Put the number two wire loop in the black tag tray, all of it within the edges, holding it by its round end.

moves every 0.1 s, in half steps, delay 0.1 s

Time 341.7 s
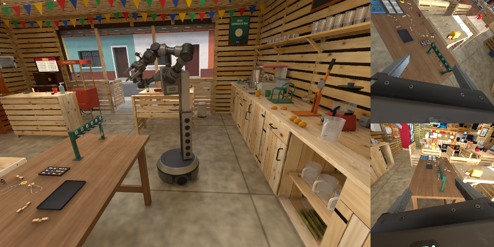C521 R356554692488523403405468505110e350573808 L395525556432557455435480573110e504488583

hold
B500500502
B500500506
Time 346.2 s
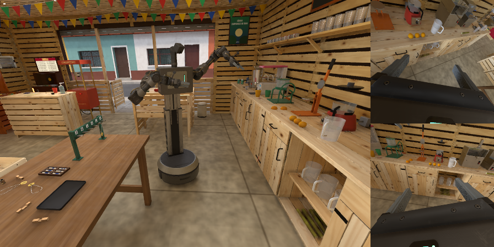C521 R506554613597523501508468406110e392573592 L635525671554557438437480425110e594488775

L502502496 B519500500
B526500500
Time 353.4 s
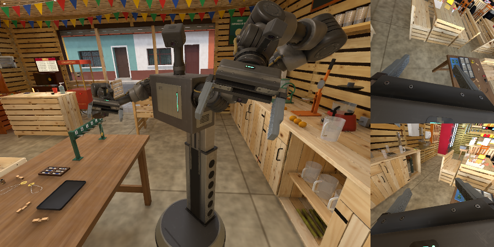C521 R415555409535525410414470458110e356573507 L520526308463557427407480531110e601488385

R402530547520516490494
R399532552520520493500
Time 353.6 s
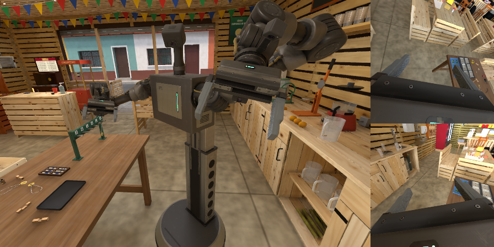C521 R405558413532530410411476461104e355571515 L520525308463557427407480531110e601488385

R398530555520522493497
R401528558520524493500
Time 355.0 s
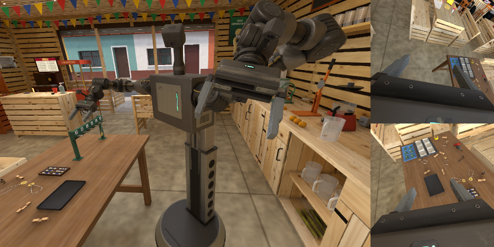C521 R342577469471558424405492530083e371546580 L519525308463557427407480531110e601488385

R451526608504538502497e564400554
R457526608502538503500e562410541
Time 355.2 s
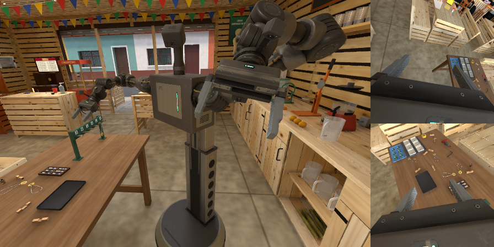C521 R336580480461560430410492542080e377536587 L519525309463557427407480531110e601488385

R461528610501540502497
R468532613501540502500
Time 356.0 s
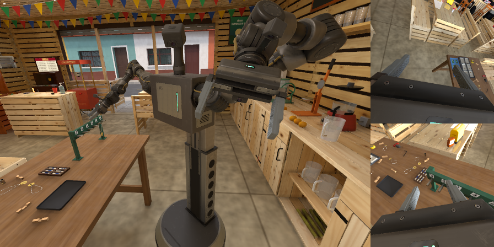C521 R326594526427556461447490584068e397514598 L520525309463557427407480531110e601488385

R504544610492538506500
R510546608492538506500
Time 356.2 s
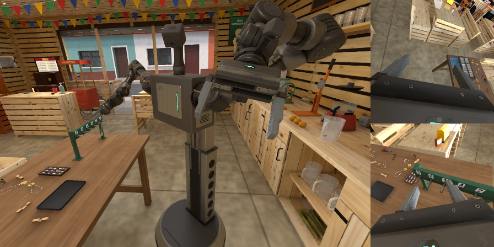C521 R326598538422554470459492591068e400514600 L520525308463557427407480531110e601488385

R514548605492538506500
R517548598490536507500
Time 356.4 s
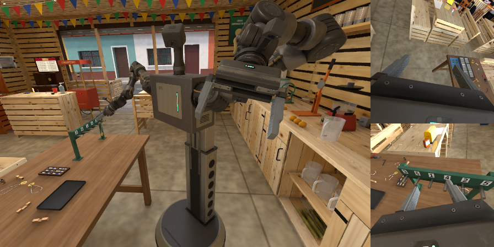C521 R327603549417552479472494596068e401516601 L520525309463557427407480531110e601488385

R517546588490532507500
R517536568492524506500
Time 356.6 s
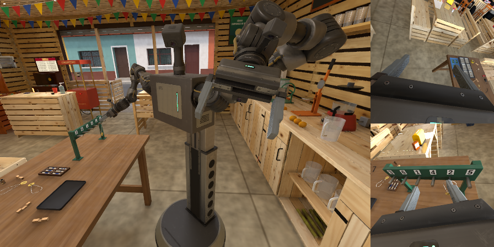C521 R329608559414549488484497599068e401520602 L520525309463557427407480531110e601488385

R512526549495518504500
R507514525497510502500
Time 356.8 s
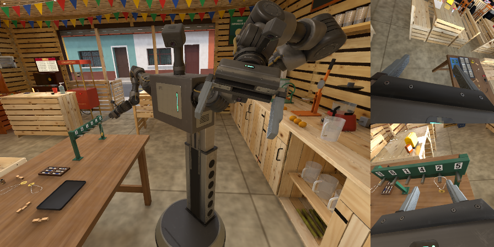C521 R330611566412547493492499600068e400523602 L519525309463557427407480531110e601488385

hold
R500500500500502500500
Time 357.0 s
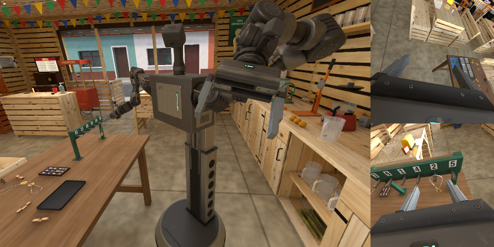C521 R331612568412546495495500600068e399525602 L520525309463557427407480531110e601488385

hold
hold
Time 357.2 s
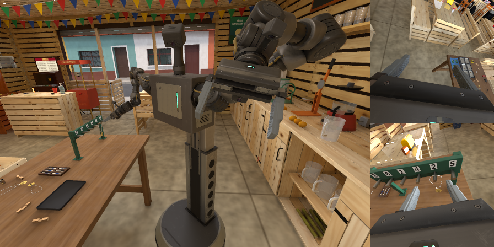C521 R331612568412547496495500600068e399525602 L520525308463557427407480531110e601488385

hold
R486520501500508497500
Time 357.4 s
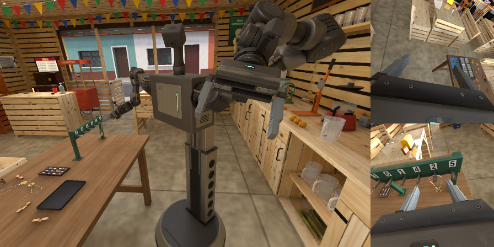C521 R331612568412547496496500600068e399525602 L520525308463557427407480531110e601488385

R468538504499516496500
R454546505499520496500
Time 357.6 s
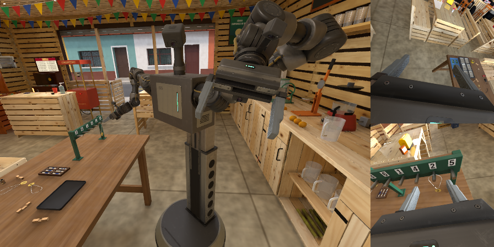C521 R329615568412548499499500600068e398526602 L520525309463557427407480531110e601488385

R448546507499518496500
R450538508500512497500
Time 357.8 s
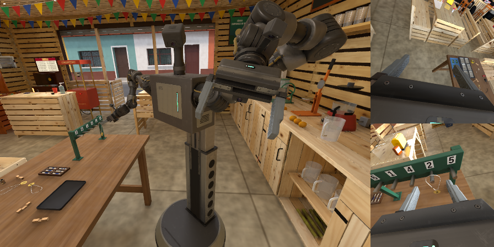C521 R324620569413549505506501600068e394530600 L520525308463557427407480531110e601488385

R458528507
R471518505502502499500
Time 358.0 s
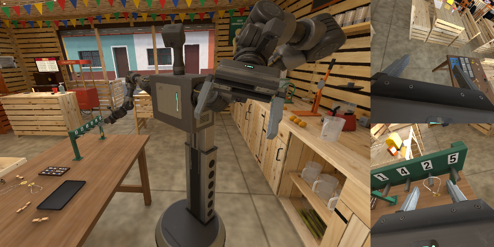C521 R318624570413549508510500600068e391533598 L519525308463557427407480531110e601488385

R478512501
hold
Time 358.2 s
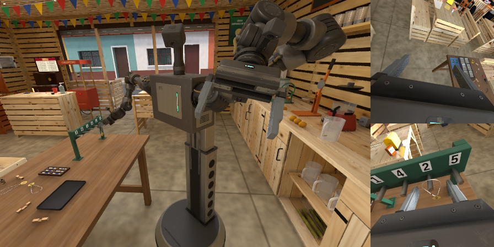C521 R316625570414550509510500600068e389535597 L520525309463557427407480531110e601488385

hold
hold
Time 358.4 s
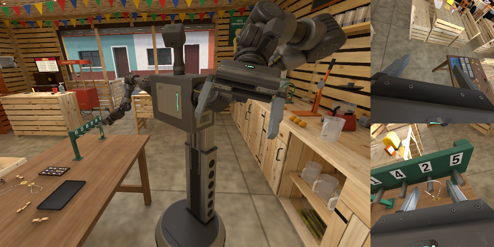C521 R315626570414550509510500599068e388535597 L520525308463557427407480531110e601488385

R500500500500500500494
hold
R500500500
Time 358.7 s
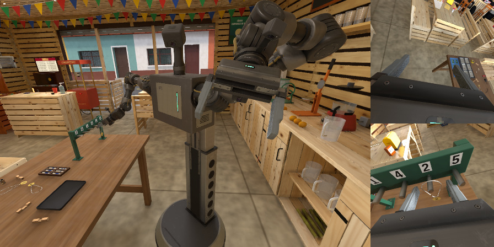C521 R315626570414550509510500599068e388535597 L520525309463557427407480531110e601488385

R500500500500500500494
hold
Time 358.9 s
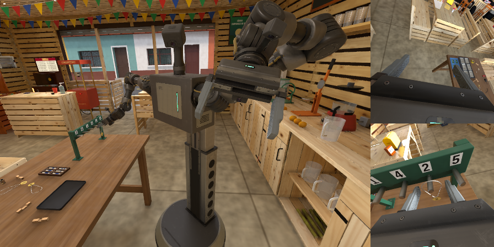C521 R315626570414550509510500599057e388535597 L520525308463557427407480531110e601488385

R500500500500500500494
hold
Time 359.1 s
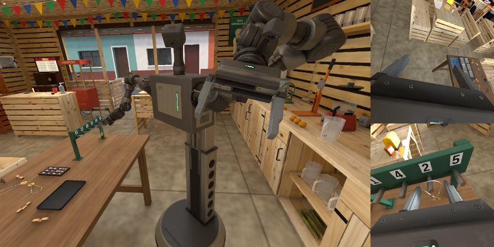C521 R315626570414550509510500599051e388535597 L520525308463557427407480531110e601488385

R500500500500500500494
hold
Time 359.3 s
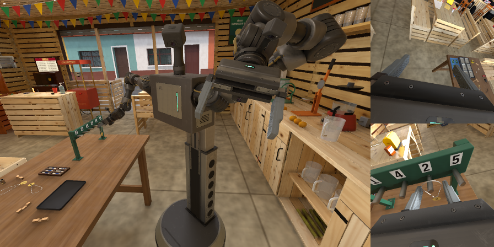C521 R315626570414550509510500599047e388535597 L520525309463557427407480531110e601488385

R500500500500500500494
hold
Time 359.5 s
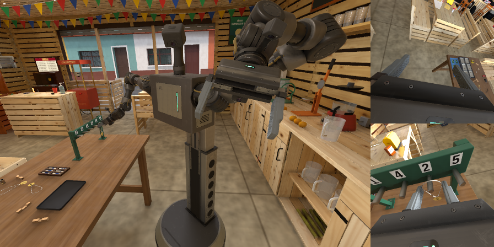C521 R315626570414550509510500599047e388535597 L520525308463557427407480531110e601488385

hold
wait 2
R517492499
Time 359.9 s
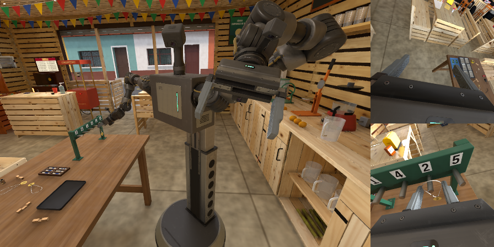C521 R315626570414550509510500599047e388535597 L520525309463557427407480531110e601488385

R532486496499500498500
R543488490492500496500
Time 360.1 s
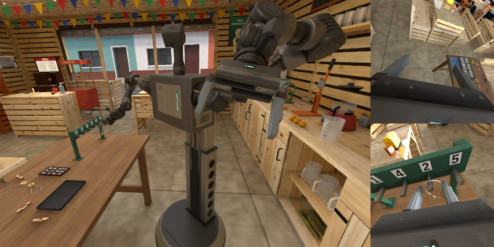C521 R317625570414550509510500599047e389535597 L519525309463557427407480531110e601488385

R545496480484502492500e522484516
R538506464475504487500
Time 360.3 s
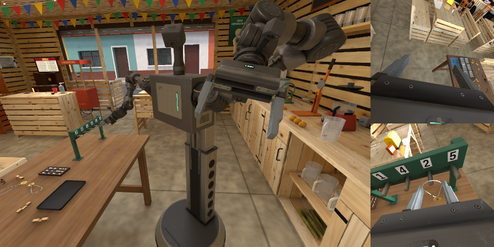C521 R321624569415552507510503599047e390533598 L520525309463557427407480531110e601488385

R525512451469504483500
R517516439468506481500
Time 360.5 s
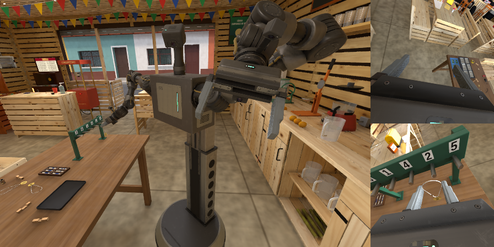C521 R325625565418557503513513598047e393532599 L520525309463557427407480531110e601488385

R513516432469508479500
R511514426470508477500
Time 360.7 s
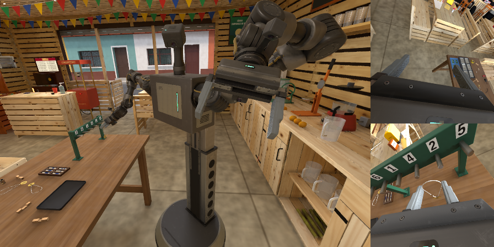C521 R327627558422562498516523596047e393531599 L520525309463557427407480531110e601488385

R512514420470510477500
R511516416470510477500
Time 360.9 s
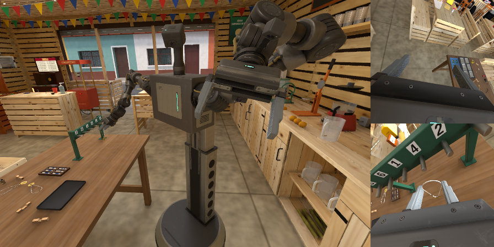C521 R328628550427568494521531593047e392532599 L520525309463557427407480531110e601488385

R510516414472512476500
R509516410473512475500
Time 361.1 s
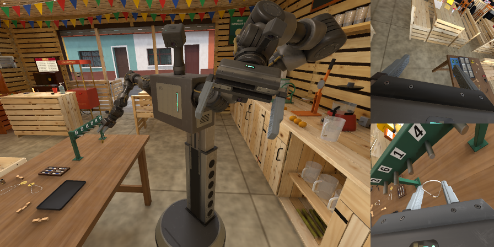C521 R329630541432572489527539588047e389533597 L520525309463557427407480531110e601488385

R508516406474514472500
R508516406477514473500
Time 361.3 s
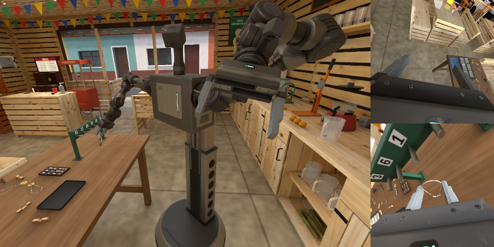C521 R330631532438577485535544583047e386536595 L520525309463557427407480531110e601488385

R509514403477514473500
R508514398477514473500
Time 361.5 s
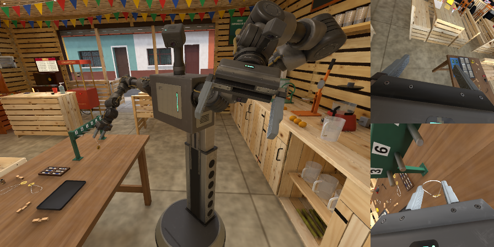C521 R331633522445581481543547577047e381540591 L520525309463557427407480531110e601488385

R508516396478516471500
R506516395479518473500
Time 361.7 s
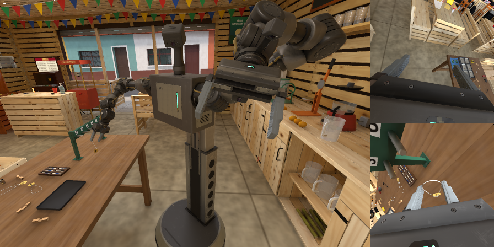C521 R332634511452585476552549570047e376545585 L520525309463557427407480531110e601488385

R505516391479518473500e446534426
R505516391481518472500e449532420
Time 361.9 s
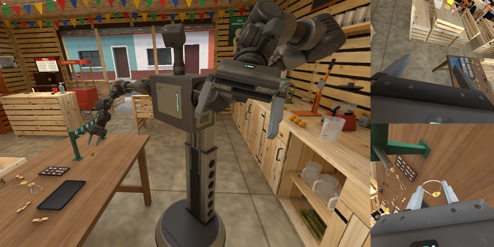C521 R332636500459587473561548562047e370549579 L520525309463557427407480531110e601488385

R505512391481518472500
R505514388483520471500
